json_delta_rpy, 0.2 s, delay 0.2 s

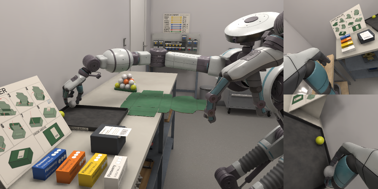R 1014 -348 52, 11 -21 -97, 89 45 0, 21, tips 22 28 153, 23 85 155, 9 54 88. L 518 521 277, 0 0 -100, -100 0 0, 119, tips 21 14 152, 30 -130 154, 6 -130 154. Base. Camera 862 1070 494, -17 -95 -28, -98 18 1

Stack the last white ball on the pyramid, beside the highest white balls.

{"right": {"position": {"x": -31.1, "y": -33.2, "z": 13.5}, "rotation": {"roll": 1.1, "pitch": 0.3, "yaw": -0.7}, "grip": 0.05, "middle": {"middle_x": 0.0, "middle_y": 0.1, "middle_z": -1.4}}}
